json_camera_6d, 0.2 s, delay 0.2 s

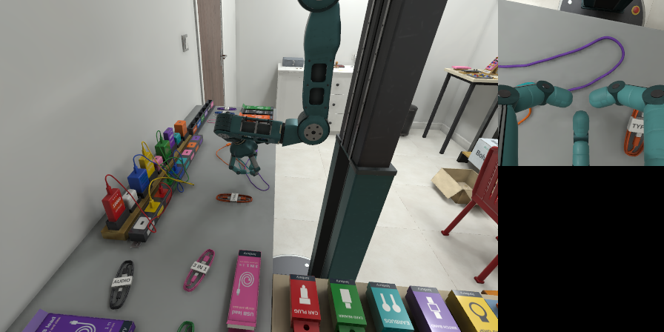R 3 26 978, 20 83 53, -43 56 -71, 21, tips 0 -19 135, 16 9 135, -16 9 135. Base. Camera 580, 1 -85 -53
{"arm": {"position": [0.003, 0.026, 0.978], "rotation": [0.881, 0.087, -0.465, -0.430, 0.557, -0.711], "gripper": 0.021, "thumb": [0.000, -0.019, 0.135], "index": [0.016, 0.009, 0.135], "middle": [-0.016, 0.009, 0.135]}, "base": [0.000, 0.000, 0.000]}

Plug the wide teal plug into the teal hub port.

{"arm": {"position": [-0.001, 0.014, 0.982], "rotation": [0.888, 0.112, -0.445, -0.424, 0.571, -0.703], "gripper": 0.016, "thumb": [0.000, -0.016, 0.134], "index": [0.012, 0.007, 0.133], "middle": [-0.011, 0.007, 0.133]}, "base": [0.000, 0.000, 0.000]}
